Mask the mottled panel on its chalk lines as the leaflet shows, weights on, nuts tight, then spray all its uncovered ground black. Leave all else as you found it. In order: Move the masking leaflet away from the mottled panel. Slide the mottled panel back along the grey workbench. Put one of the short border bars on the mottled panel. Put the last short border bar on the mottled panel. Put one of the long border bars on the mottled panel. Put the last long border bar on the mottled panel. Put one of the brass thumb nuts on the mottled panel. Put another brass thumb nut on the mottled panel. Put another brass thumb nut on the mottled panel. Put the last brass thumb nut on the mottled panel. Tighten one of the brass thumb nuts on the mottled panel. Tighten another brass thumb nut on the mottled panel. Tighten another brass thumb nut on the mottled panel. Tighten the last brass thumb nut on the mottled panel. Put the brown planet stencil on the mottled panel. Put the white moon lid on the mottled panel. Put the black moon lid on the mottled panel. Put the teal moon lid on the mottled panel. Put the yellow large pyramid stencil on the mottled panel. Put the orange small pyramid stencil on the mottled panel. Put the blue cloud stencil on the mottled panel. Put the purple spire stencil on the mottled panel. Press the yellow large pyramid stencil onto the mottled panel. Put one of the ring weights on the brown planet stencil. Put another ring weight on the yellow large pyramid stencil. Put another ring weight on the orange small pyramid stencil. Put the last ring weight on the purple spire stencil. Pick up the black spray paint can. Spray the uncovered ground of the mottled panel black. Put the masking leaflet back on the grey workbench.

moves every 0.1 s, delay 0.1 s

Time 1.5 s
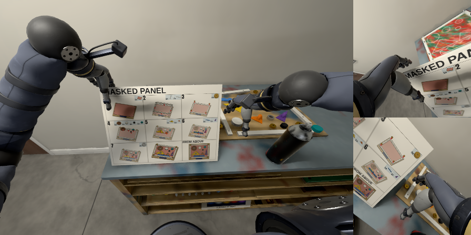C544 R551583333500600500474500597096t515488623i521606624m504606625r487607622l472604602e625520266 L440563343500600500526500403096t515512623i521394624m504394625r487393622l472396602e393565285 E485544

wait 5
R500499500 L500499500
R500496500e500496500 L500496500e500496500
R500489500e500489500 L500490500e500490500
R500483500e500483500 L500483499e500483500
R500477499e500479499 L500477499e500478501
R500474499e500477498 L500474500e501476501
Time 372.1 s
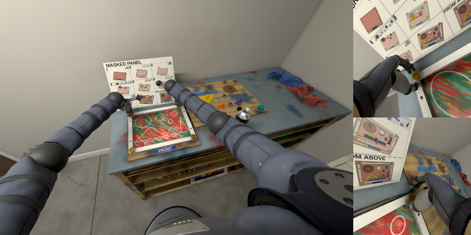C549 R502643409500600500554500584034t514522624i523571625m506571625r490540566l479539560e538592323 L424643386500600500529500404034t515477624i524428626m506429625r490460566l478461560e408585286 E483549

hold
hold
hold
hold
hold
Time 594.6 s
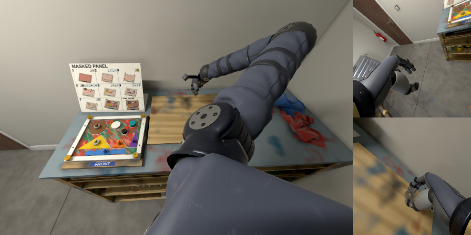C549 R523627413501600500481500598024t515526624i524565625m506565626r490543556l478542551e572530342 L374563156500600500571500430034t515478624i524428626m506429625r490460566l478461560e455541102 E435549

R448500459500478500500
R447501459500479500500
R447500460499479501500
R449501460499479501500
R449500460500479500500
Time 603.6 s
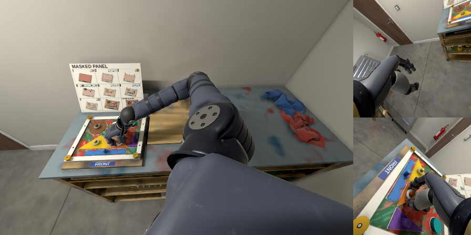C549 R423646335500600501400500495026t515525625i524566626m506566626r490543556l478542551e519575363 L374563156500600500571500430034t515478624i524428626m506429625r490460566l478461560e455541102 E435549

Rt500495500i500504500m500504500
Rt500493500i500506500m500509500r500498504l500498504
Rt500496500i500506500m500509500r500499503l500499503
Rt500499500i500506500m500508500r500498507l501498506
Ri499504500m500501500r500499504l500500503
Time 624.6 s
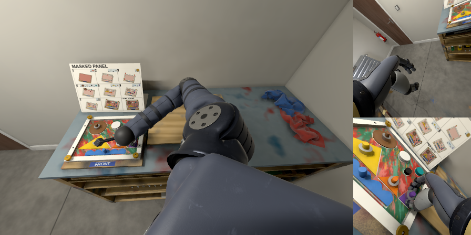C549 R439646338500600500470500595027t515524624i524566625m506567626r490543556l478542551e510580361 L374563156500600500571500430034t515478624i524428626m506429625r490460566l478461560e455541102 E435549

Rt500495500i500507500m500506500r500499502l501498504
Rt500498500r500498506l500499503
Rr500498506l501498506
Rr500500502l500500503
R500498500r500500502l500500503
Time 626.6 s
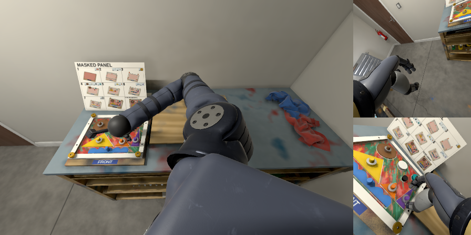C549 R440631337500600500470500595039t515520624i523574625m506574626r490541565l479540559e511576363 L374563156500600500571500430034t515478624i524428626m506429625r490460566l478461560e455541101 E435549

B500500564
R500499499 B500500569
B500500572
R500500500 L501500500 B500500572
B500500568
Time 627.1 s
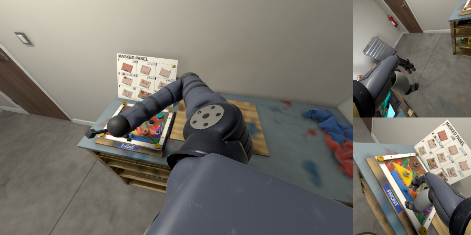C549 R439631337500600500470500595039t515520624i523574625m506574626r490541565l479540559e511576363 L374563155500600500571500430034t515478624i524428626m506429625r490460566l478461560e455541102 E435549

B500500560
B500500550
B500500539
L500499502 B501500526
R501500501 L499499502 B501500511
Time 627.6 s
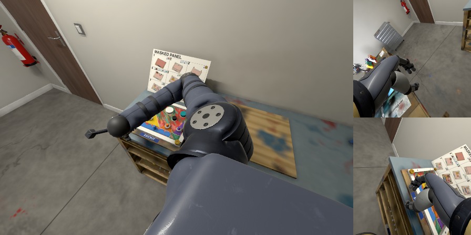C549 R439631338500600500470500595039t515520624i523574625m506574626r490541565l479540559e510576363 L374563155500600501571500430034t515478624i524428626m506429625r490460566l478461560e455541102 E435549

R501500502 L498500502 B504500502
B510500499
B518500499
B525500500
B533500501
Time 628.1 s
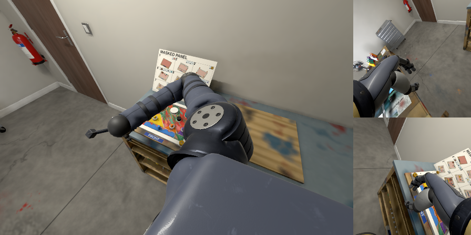C549 R439631338500600500470500595039t515520624i523574625m506574626r490541565l479540559e510576363 L374562156500600500571500430034t515478624i524428626m506429625r490460566l478461560e454541102 E435549

B540500502
B546500501
B552500501
B557500501
B561500501
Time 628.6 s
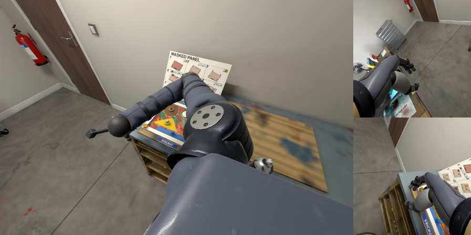C549 R439631338500600500470500595039t515520624i523574625m506574626r490541565l479540559e510576363 L374563156500600500571500430034t515478624i524428626m506429625r490460566l478461560e454541102 E435549

B565500500
B568500500
B570500500
L500500501 B571500501
B570500501
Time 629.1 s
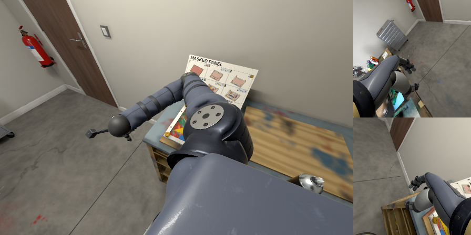C549 R439631338500600500470500595039t515520624i523574625m506574626r490541565l479540559e511576363 L374563156500600500571500430034t515478624i524428626m506429625r490460566l478461560e455541102 E435549

B569500500
B568500500
B566500500
B563500500
B559500500
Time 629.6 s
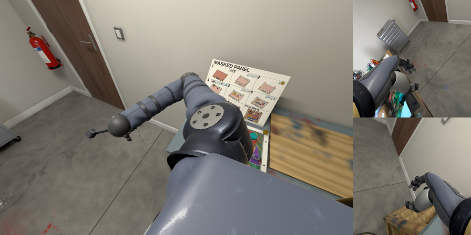C549 R440631338500600500470500595039t515520624i523574625m506574626r490541565l479540559e511576363 L374563156500600500571500430034t515478624i524428626m506429625r490460566l478461560e455541102 E435549

B553500501
B547500501
B542500500
B535500500
B528500500
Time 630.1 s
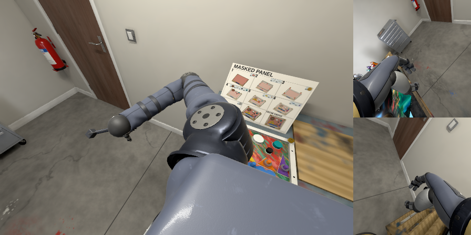C549 R440631338500600500470500595039t515520624i523574625m506574626r490541565l479540559e511576363 L374563156500600500571500430034t515478624i524428626m506429625r490460566l478461560e455541101 E435549

B520500500
B513500500
hold
B500500497
B499500492
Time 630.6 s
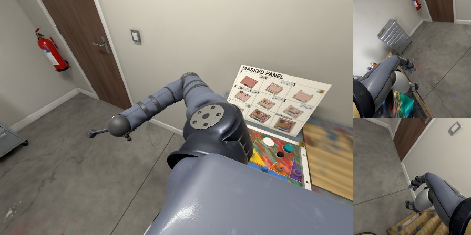C549 R440631338500600500470500595039t515520624i523574625m506574626r490541565l479540559e512576363 L374563156501600500571500430034t515478624i524428626m506429625r490460566l478461560e455541101 E435549

B500500486
B500500480
B500500475
L499500501 B500500471
R502500500 B500500467
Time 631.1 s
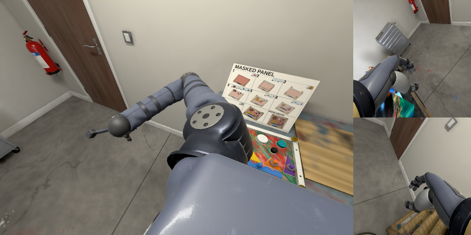C549 R440631338500600500470500595039t515520624i523574625m506574626r490541565l479540559e511576363 L374563156500600500571500430034t515478624i524428626m506429625r490460566l478461560e455541102 E435549

L501500500 B500500462
B500500457
L500500501 B500500452
B500500448
L500499501 B500500444
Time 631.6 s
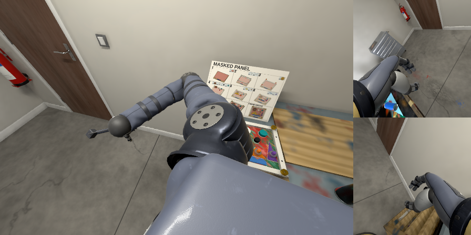C549 R440631338500600500470500595039t515520624i523574625m506574626r490541565l479540559e511576363 L374563156500600500571500430034t515478624i524428626m506429625r490460566l478461560e455541102 E435549

B500500441
B500500437
B500500433
R501500501 L500500501 B500500430
B500500427
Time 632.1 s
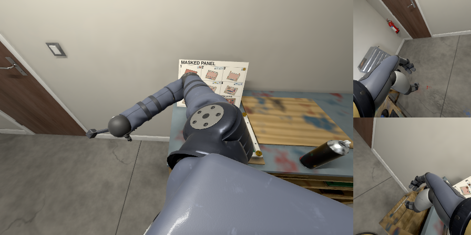C549 R440631338500600500470500595039t515520624i523574625m506574626r490541565l479540559e511576363 L374563156500600500571500430034t515478624i524428626m506429625r490460566l478461560e454541102 E435549

B500500424
B500500422
B500500420
B500500418
B500500417
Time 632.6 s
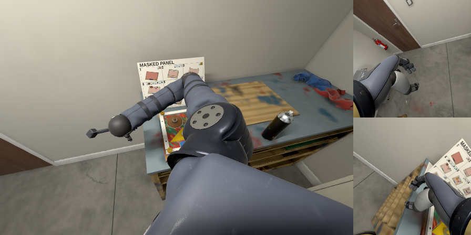C549 R440631338500600500470500595039t515520624i523574625m506574626r490541565l479540559e512575363 L374563156500600500571500430034t515478624i524428626m506429625r490460566l478461560e454541102 E435549

B500500416
B499500415
B499500414
B500500414
B500500414
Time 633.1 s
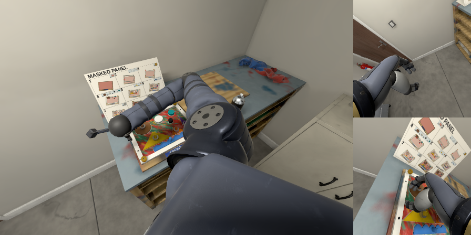C549 R440631338500600500470500595039t515520624i523574625m506574626r490541565l479540559e512575363 L374563156500600500571500430034t515478624i524428626m506429625r490460566l478461560e454541102 E435549

B500500415
B500500416
B500500417
B500500419
B500500421
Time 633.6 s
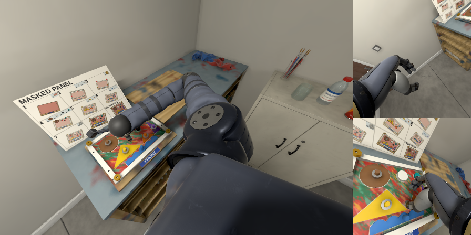C549 R440631338500600500470500595039t515520624i523574625m506574626r490541565l479540559e512575363 L374563156500600500571500430034t515478624i524428626m506429625r490460566l478461560e454541102 E435549

B500500423
B500500425
B500500428
B500500431
B500500435
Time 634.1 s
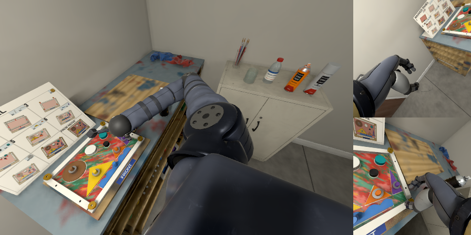C549 R440631338500600500470500595039t515520624i523574625m506574626r490541565l479540559e512575363 L374563156500600500571500430034t515478624i524428626m506429625r490460566l478461560e454541102 E435549

B500500438
B500500442
B500500446
B500500450
L501500499 B500500455
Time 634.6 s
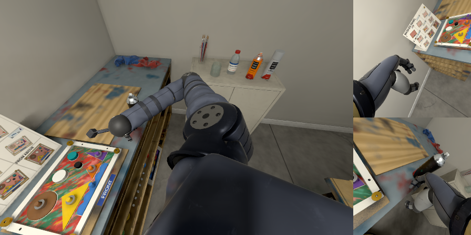C549 R440631338500600500470500595039t515520624i523574625m506574626r490541565l479540559e512575363 L374563156500600500571500430034t515478624i524428626m506429625r490460566l478461560e454541102 E435549

R499500499 B500500459
B500500464
B500500469
B500500474
L500500499 B500500479
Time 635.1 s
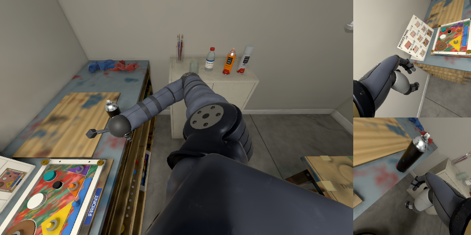C549 R440631338500600500470500595039t515520624i523574625m506574626r490541565l479540559e511576363 L374563156500600500571500430034t515478624i524428626m506429625r490460566l478461560e454541102 E435549

B500500484
R499499499 B500500490
B500500495
R500500500 L500500499
hold
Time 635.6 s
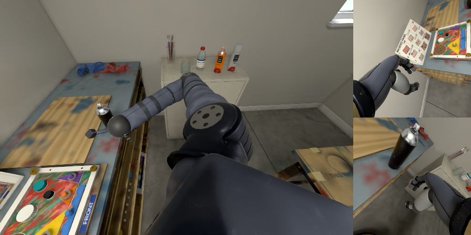C549 R439631338500600500470500595039t515520624i523574625m506574626r490541565l479540559e511576363 L374563156500600500571500430034t515478624i524428626m506429625r490460566l478461560e454541102 E435549

hold
hold
hold
E505500
E526500
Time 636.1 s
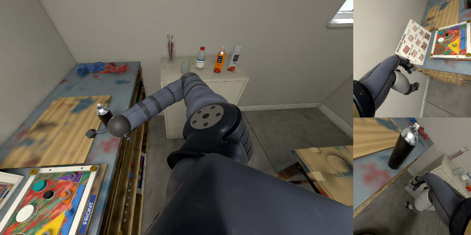C549 R440631338500600500470500595039t515520624i523574625m506574626r490541565l479540559e511576363 L374563156500600500571500430034t515478624i524428626m506429625r490460566l478461560e455541102 E435549

E556500
E581500
E587500
E570500
hold
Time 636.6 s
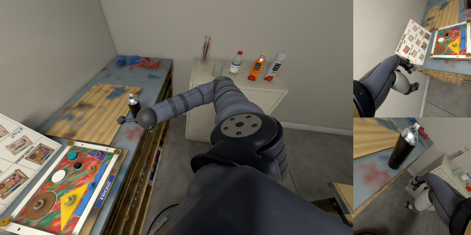C549 R472631350500600500498500600039t515520624i523574625m506574626r490541565l479540559e548576354 L357563194500600500548500412034t515478624i524428626m506429625r490460566l478461560e419541119 E452549

hold
hold
hold
hold
hold
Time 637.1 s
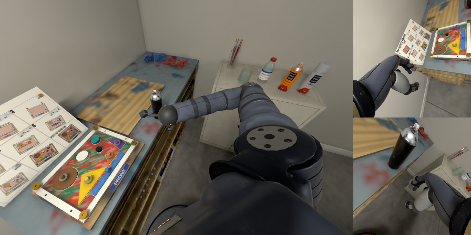C549 R490631352500600500512500599039t515520624i523574625m506574626r490541565l479540559e565576345 L354563215500600500535500406034t515478624i524428626m506429625r490460566l478461560e404541132 E460549

hold
hold
hold
Rt500497501i500504501m500502500r500499501
Rt500488502i500514502m500509501r500496510l500499504
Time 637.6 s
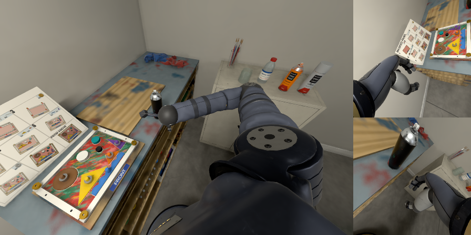C549 R490631352500600500512500599039t515520624i523574625m506574626r490541565l479540559e565576345 L354563215500600500535500406034t515478624i524428626m506429625r490460566l478461560e404541132 E460549

Rt500477500i498521501m499520501r498509538l501499523
Rt500474498i498526498m498522501r497543554l497520545
Rt500479497i498518497m498521499r497561543l491554541
Ri499510497m499514498r499553517l492559521
Rr501526501l496544498
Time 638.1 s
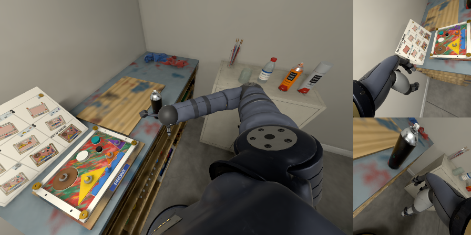C549 R490631352500600500512500599094t515492624i522603625m505598627r487575622l476559605e565576345 L354563215500600500535500406034t515478624i524428626m506429625r490460566l478461560e404541132 E460549

Rr500513498l501517494
Rl501508496
hold
hold
Rr500501500
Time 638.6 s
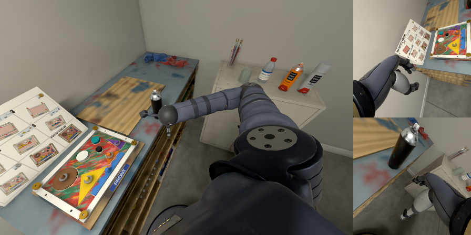C549 R490631352500600500512500599096t515487623i521602625m504606625r487606622l472604603e565576345 L354563215500600500535500406034t515478624i524428626m506429625r490460566l478461560e404541132 E460549

hold
hold
hold
R500488500
R500474500
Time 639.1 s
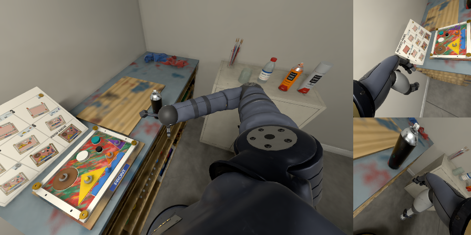C549 R490631352500600500512500599096t515487623i521602625m504606625r487607622l472604603e565576345 L354563215500600500535500406034t515478624i524428626m506429625r490460566l478461560e404541132 E460549

R500460500
R500452500
R500458500
R500471500
R500485500
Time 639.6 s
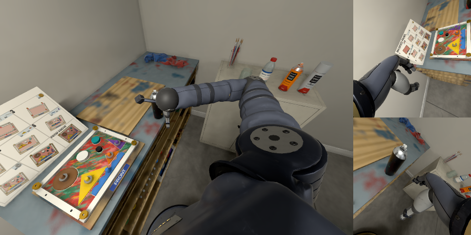C549 R490611353500600500513500599096t515487623i521602625m504606625r487607622l472604603e565570347 L354563215500600500535500406034t515478624i524428626m506429625r490460566l478461560e404541132 E460549

hold
hold
R500500500
hold
hold
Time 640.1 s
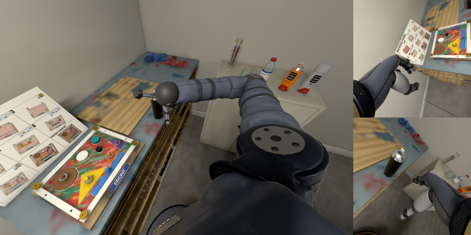C549 R490607352500600500512500599096t515487623i521602625m504606625r487607622l472604603e564568348 L354563215500600500535500406034t515478624i524428626m506429625r490460566l478461560e404541132 E460549

hold
R500500500500499499500
R501501501500497498500
R502501501501496497500
R502502501501494495500
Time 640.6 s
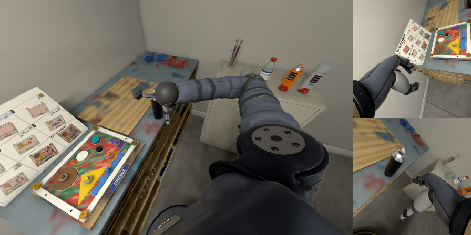C549 R490608353501600500510500599096t515487623i521602625m504606625r487607622l472604603e564568348 L354563215500600500535500406034t515478624i524428626m506429625r490460566l478461560e404541132 E460549

R502502501501493494500
R502502502501492493500
R503503503502490492500
R503503503502488491500e501502499
R504503503502487489500
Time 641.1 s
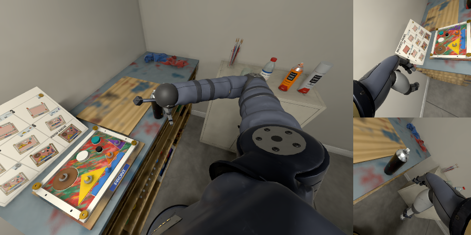C549 R492609354513599504496497600096t515487623i521602625m504606625r487607622l472604603e564568348 L354563215500600500535500406034t515478624i524428626m506429625r490460566l478461560e404541132 E460549

R505503504502486487500e500502500
R505503505502485486500e500505499
R505503505502485485500e500503500
R506503505503484484500e499504499
R507503506503482483500e500504498
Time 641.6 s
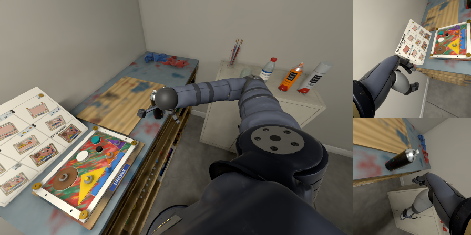C549 R495610356535593514468498595096t515487623i521602625m504606625r487607622l472604603e564569348 L354563215500600500535500406034t515478624i524428626m506429625r490460566l478461560e404541132 E460549

R507502506502481481500e501503499
R507501507503481479500e500502500
R507501508503481478500e499504499
R507500508503481477500e500504499
R507499508503480476500e500503499
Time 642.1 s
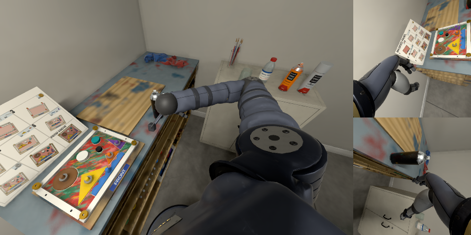C549 R499610361558573535438511578096t515487623i521602625m504606625r487607622l472604603e564571347 L354563215500600500535500406034t515478624i524428626m506429625r490460566l478461560e404541132 E460549

R507498509503480474500e501504499
R506497510503480473500e500504499
R505496509503480472500e500504499
R504496509504480471500e500503499
R503495509504480470500e500504498
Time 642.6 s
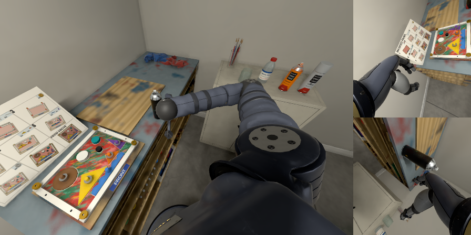C549 R503608367567538563426542553096t515487623i521602625m504606625r487607622l472604603e564573347 L354563215500600500535500406034t515478624i524428626m506429625r490460566l478461560e404541132 E460549

R502494509504481469500e500505498
R501493508503482469500e500505498
R500493507503483468500e500504499
R498492506504483467500e500504499
R496492505504484467500e500504499
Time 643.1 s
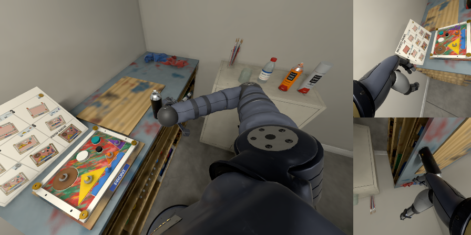C549 R503603373551497586447578534096t515487623i521602625m504606625r487607622l472604603e564575346 L354563215500600500535500406034t515478624i524428626m506429625r490460566l478461560e404541132 E460549

R495493504504485467500e501504499
R495494504504486467500e501505498
R494494503505487467500e502504499
R493494502505487467500e501502499
R492495500504488467500e501504498
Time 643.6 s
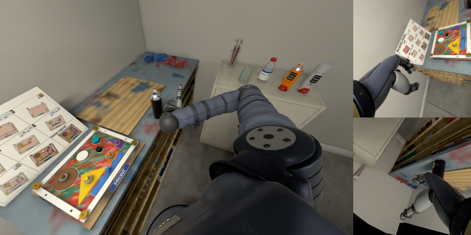C549 R499598375513468594493594533096t515487623i521602625m504606625r487607622l472604603e564578345 L354563215500600500535500406034t515478624i524428626m506429625r490460566l478461560e404541132 E460549

R492496499504490468500e500505498
R492497499505491469500e500505498
R492498498505492470500e500503499
R492500497505492471500e500503499
R492500497505493472500e501503499
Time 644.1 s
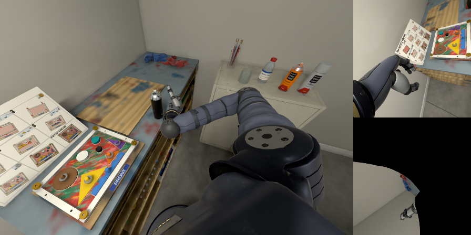C549 R493596375474465590540580544096t515487623i521602625m504606625r487607622l472604603e564580344 L354563215500600500535500406034t515478624i524428626m506429625r490460566l478461560e404541132 E460549

R493500497504494473500e501503498
R493500497504495474500e501503498
R494502496504496476500e500503499
R494502496504496478500e500503499
R494502497504496479500e501503499
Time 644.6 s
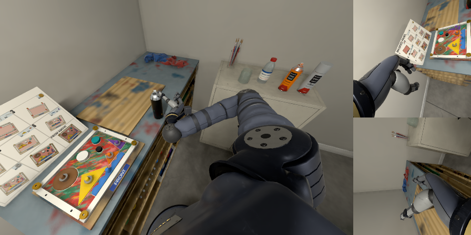C549 R488597373449477583568548555096t515487623i521602625m504606625r487607622l472604603e565582343 L354563215500600500535500406034t515478624i524428626m506429625r490460566l478461560e404541132 E460549

R496502497504497481500e501502499
R497502497504498483500e500502499
R497502497504498484500
R497502497503498486500
R498502498502499488500e500502498
